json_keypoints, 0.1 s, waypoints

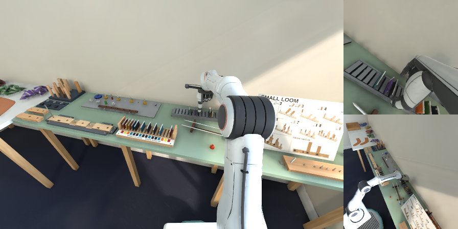R 811 -50 95, 2 0 -100, 98 -20 2, 52, tips 21 16 177, 21 116 178, 9 62 105, -14 57 94, -30 56 84. Camera 28 155 643, 78 -1 -62, -1 -100 0
{"arm": {"points": [809.0, -49.2, 214.8, 776.0, -42.3, 94.2, 846.0, -56.9, 95.5], "thumb": [21.3, 16.3, 176.6], "index": [21.3, 116.4, 178.4], "middle": [9.3, 61.9, 104.9], "ring": [-14.0, 57.5, 93.6], "little": [-30.0, 55.6, 84.4]}}

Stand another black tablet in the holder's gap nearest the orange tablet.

{"arm": {"points": [809.0, -47.2, 212.8, 778.1, -40.7, 92.3, 843.9, -54.5, 93.4], "thumb": [21.3, 21.3, 176.6], "index": [21.3, 111.4, 178.4], "middle": [9.3, 61.9, 105.0], "ring": [-14.1, 57.8, 93.7], "little": [-30.4, 55.5, 84.8]}}
